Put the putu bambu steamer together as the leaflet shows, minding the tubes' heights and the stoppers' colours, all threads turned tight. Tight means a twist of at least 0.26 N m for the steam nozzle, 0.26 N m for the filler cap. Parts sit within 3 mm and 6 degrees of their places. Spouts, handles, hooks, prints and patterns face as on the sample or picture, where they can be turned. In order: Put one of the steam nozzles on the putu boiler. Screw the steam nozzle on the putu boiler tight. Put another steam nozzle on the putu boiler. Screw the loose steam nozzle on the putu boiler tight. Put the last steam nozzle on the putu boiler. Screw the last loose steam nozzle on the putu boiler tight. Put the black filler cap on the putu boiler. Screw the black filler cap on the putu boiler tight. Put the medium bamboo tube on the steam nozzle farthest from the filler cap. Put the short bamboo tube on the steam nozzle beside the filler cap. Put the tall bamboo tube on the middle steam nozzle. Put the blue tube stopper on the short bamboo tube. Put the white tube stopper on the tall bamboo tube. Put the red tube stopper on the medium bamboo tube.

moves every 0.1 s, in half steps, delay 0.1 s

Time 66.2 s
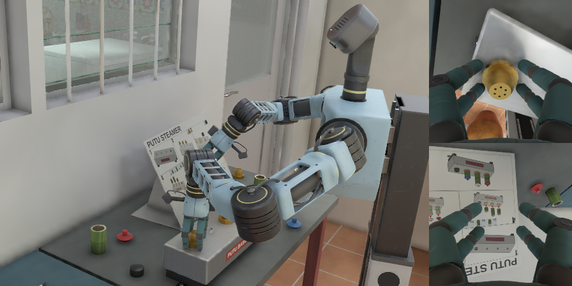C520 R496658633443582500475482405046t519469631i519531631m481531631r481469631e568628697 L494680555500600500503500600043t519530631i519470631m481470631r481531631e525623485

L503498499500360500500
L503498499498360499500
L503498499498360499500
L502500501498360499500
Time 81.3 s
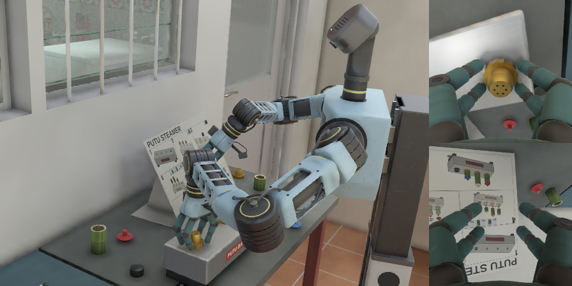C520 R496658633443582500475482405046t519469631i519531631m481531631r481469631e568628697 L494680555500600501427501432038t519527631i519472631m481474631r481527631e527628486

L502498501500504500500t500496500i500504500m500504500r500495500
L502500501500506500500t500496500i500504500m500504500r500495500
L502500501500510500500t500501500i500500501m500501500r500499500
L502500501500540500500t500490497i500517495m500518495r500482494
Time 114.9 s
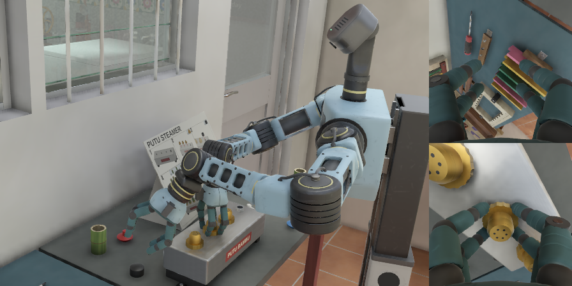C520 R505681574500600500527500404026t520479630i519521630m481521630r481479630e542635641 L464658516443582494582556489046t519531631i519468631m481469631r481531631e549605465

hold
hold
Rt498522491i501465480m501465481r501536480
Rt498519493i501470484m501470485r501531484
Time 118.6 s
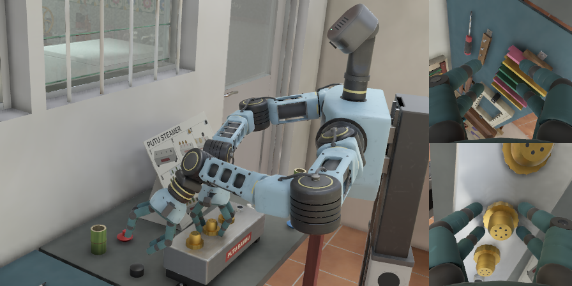C520 R505680574500600500400500504044t519470631i519530631m481530631r481470631e536616644 L464658515443582494582556489046t519531631i519468631m481469631r481531631e549605465

R502498501500356500500
R502498501500362500500
R504500501500400500500
hold
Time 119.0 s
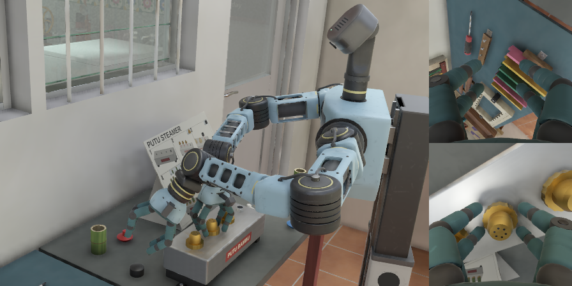C520 R505680574500600500421500438044t519470631i519530631m481530631r481470631e536615644 L464658515443582494582556489046t519531631i519468631m481469631r481531631e549605465

R501498503500478500500
R501498503
hold
hold
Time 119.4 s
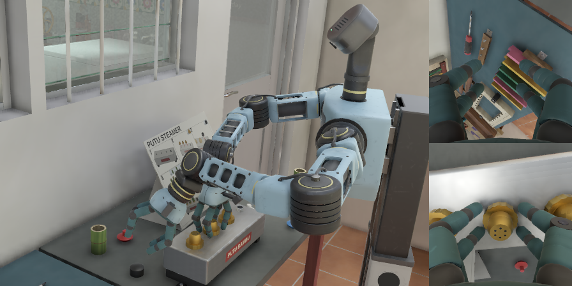C520 R505680574500600500439500421044t519470631i519530631m481530631r481470631e535615644 L464658515443582494582556489046t519531631i519468631m481469631r481531631e549605465

R504498501500502500500t500505500i500494500m500496501r500505501
hold
R502498501500504500500t500505500i500494500m500496500r500505500
R502500501500504500500t500506500i500494500m500495500r500506500
R501500503500504500500t500506500i500494500m500494500r500506500
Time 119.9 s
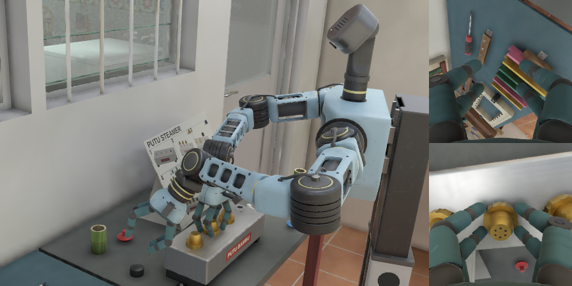C520 R505680574500600500438500421033t519475631i519524631m481526631r481474631e535615643 L464658515443582494582556489046t519531631i519468631m481469631r481531631e549605465

R503500503500510500500t500501500i500499500r500501500
R501500503500542500500t500507498i500490497m500491498r500510497
R502500501500578500500t500518493i500472488m500473489r500527489
R502500501500612500500t500529486i500458475m500459477r500541477
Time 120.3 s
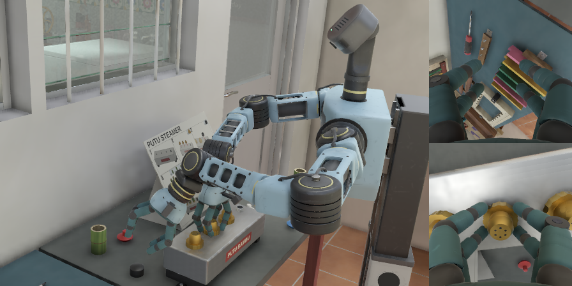C520 R505680574500600500433500426030t519477632i519523632m481524632r481476632e535615643 L464658515443582494582556489046t519531631i519468631m481469631r481531631e549605465

R502498501500632500500t500530484i500456471m500457473r500544473e503518497
R504498501500642500500t499529485i500457472
R504498501500646500500m500459474
R504498501500646500500
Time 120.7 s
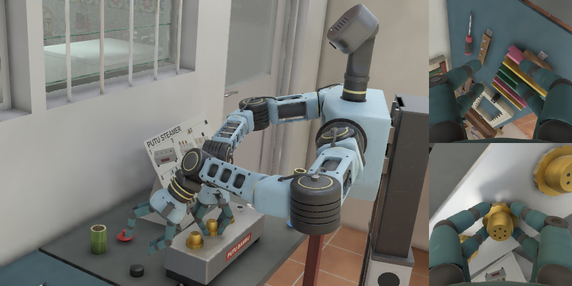C520 R505680574500600500401500483024t520480630i519520631m481521630r481479631e536617643 L464658516443582494582556489046t519531631i519468631m481469631r481531631e549605465

R504498501500648500500
R504496501500648500500
R504496501500648500500
R504496501500646500500
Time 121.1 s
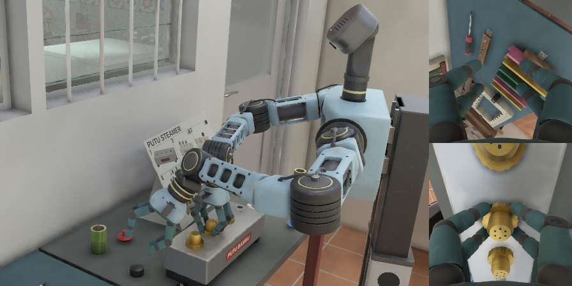C520 R505680574500600500420500560024t520480630i519520631m481521630r481479631e536619644 L464658516443582494582556489046t519531631i519468631m481469631r481531631e549605465

R504498501499646502500
R504498501499646502500
R504496501500648500500e506522496
R502496501500648500500
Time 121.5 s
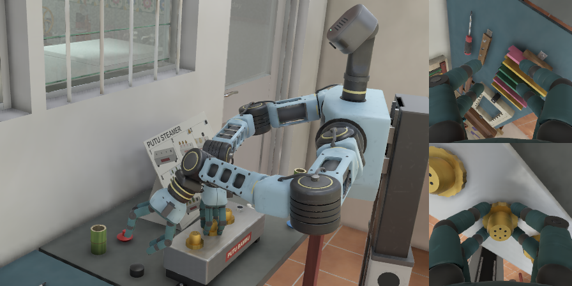C520 R505680574500600500499500600024t520480630i519520631m481521630r481479631e537621644 L464658516443582494582556489046t519531631i519468631m481469631r481531631e549605465

R502496501500648500500
R502496501500646500500
R502496501500646500500
R502496501500646500500t498527487
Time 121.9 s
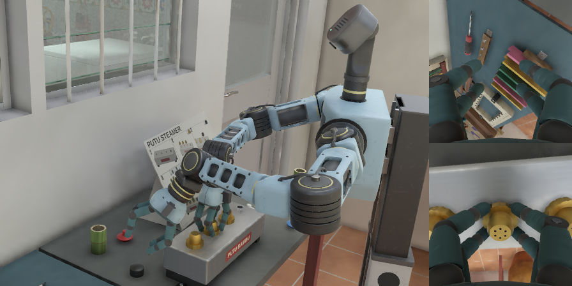C520 R505680574500600500573500569024t520480630i519520631m481521631r481479631e538625643 L464658515443582494582556489046t519531631i519468631m481469631r481531631e549605465

R502496501500648500500
R502496501500648500500e511526493
R502496501500648500500
R502496501500646500500
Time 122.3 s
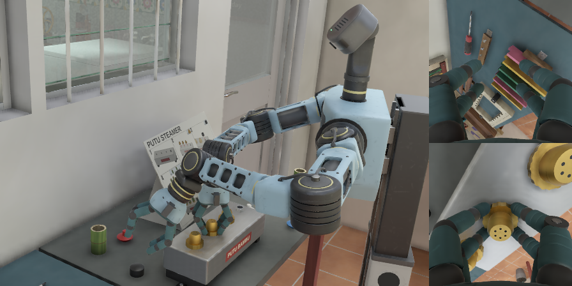C520 R505680574500600500600500504024t519480630i519520631m481521631r481479631e539627643 L464658515443582494582556489046t519531631i519468631m481469631r481531631e549605465

R502496501500646500500
R502496501502646501500
R502496501500648500500
R502496501500648500500
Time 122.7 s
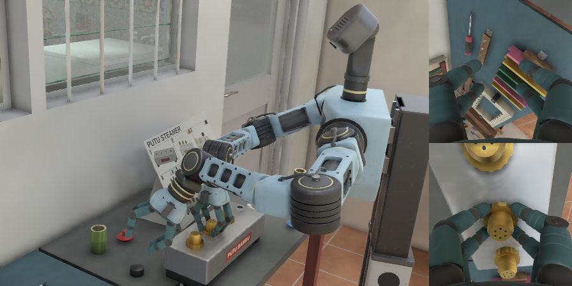C520 R505681574500600500572500430024t519480630i519520631m481521631r481479631e541632642 L464658515443582494582556489046t519531631i519468631m481469631r481531631e549605465

R502496501500640500500
R502496501500604500500
Rt501529486i501459473m501457473r501543473
Ri501462474m501455471
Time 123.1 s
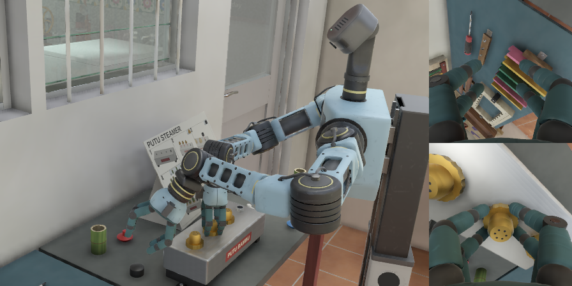C520 R506680574499600500508500400021t517480630i519517630m481524631r481478631e543635640 L464658516443582494582556489046t519531631i519468631m481469631r481531631e549605465

Rt501527487i501463475
Rr501544472
Ri501461474m501456472
Rt500514495i500478490m500475490r500525490 L501502509504494499500t500503500i500498500m500497500r500503500
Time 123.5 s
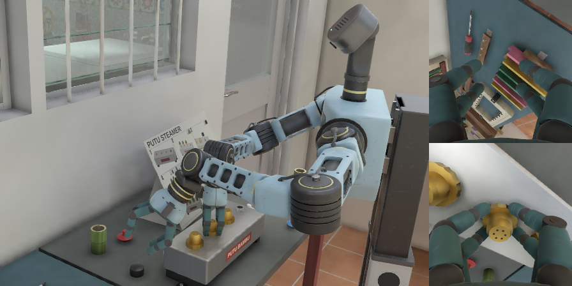C520 R506681574499600500505500400021t519480630i519518630m481523630r481478631e543635640 L464658515443582494582556489046t519531631i519468631m481469631r481531631e549605465

Rt499500500i500501500m500499500r500499500 L499510516512484496500
Rt500498500i500502500m500502500r500498500 L496520530521470492500r500503500
Rt500497500i500504500m500504500r500496500 L493530542530454487500
R499482502t500493500i500511500m500507500r500492500e501502492 L491536552537442485500i500499500
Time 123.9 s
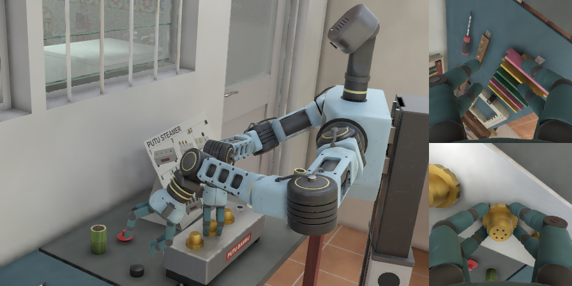C520 R506680574499600500501500400026t519477630i519519631m481525631r481477631e543635640 L464659517445583494584555498050t519534631i519467631m481466631r481533631e547606466

R499456502500510500500t500492500i500514500m500507500r500490500 L491536554539434483500
R499428504501490504500t500494501i500516500m500504500r500489500 L493536554539430483500e443524538
R499410510501458509500i500507500m500501500r500496500e477452513 L493534553537428483500
R498408518504432514500i500501500r500499500e468426534 L494534551535424482500
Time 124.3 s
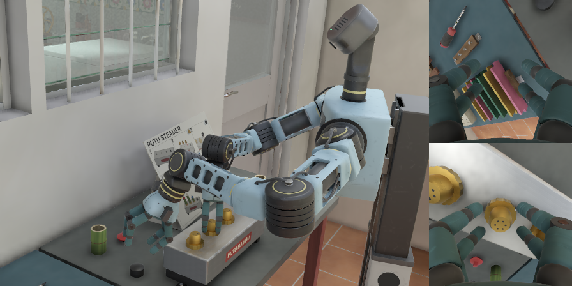C520 R505675574499600500498500400045t519470630i519531631m481531631r481469631e542634640 L462666525455589495582543537051t519534631i519467631m481466631r481534631e538611471

R493414529505418516500r500502500e467410550 L492534550533422482500
R489426539508416515500i500498500e472406558 L492536550532420481500
R485438546508418513500e482422555 L491536552530420480500
R484446549511422512500e491440552 L491536552528418480500
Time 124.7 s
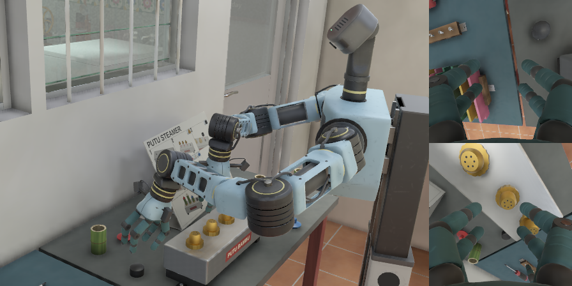C520 R504661577490600500537504407047t519469631i519532631m481531631r481468631e537622647 L461672533467594496561525575051t519534631i519467631m481466631r481534631e529615478

R483454551510424514500e498454552 L493536553524416478500
R483458551512424515500e502464551 L493536553521414480500
R483464551515426513500 L493538554518414478500
R483466551515426513500 L489540558516412478500
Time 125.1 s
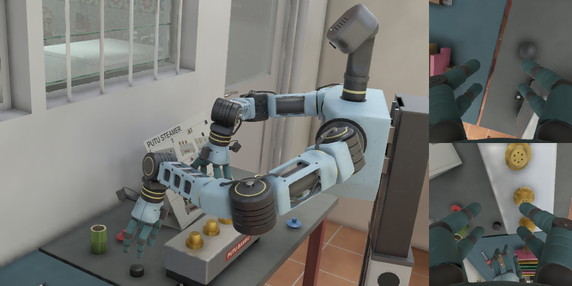C520 R500653585483598500572513432047t519469631i519531631m481531631r481469631e536613656 L459678542481598498522507597051t519534631i519467631m481466631r481534631e523619487

R483468551516428514500 L490544562512410477500
R484468549518428514500 L491542560509416480500
R484468549519430513500 L493536553506430483500
R484468547521430513500 L496524537504452489500
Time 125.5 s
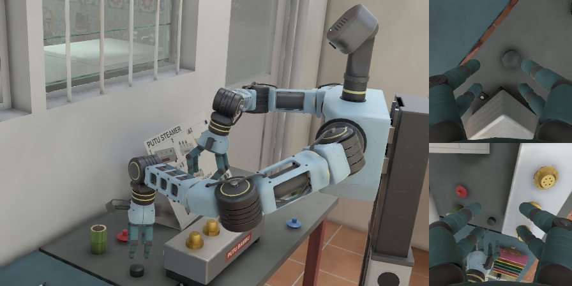C520 R497648593475597500592524468047t519469631i519531631m481531631r481469631e538609663 L458686551495600499473499596051t519534631i519466631m481466631r481534631e517624499

R484468547521432513500 L499512521502472494500
R484468547523432514500
R484468547525432514500
R484470547525434513500
